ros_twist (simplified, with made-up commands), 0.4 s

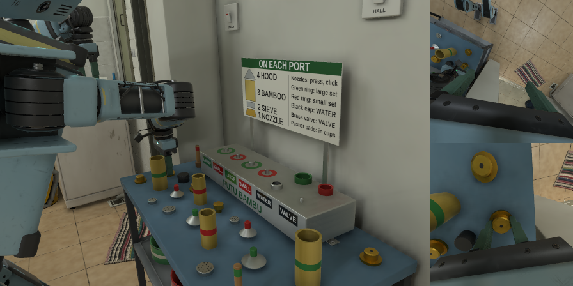R 500 77 18, 0 -1 -100, 24 97 0, 37. L 362 300 347, 0 1 -100, 0 100 1, 110. Base. Camera -90 -898 463, 61 73 -30, 75 -66 -7

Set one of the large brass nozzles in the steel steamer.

right_twist: {linear: {x: 0.003, y: -0.003, z: 0.050}, angular: {x: 0.00, y: 0.00, z: 0.00}}
right_gripper: {position: 0.027}
left_twist: {linear: {x: 0.000, y: 0.000, z: 0.000}, angular: {x: 0.00, y: 0.00, z: 0.00}}
left_gripper: {position: 0.110}
cmd_vel: {linear: {x: 0.000, y: 0.000}, angular: {z: 0.000}}
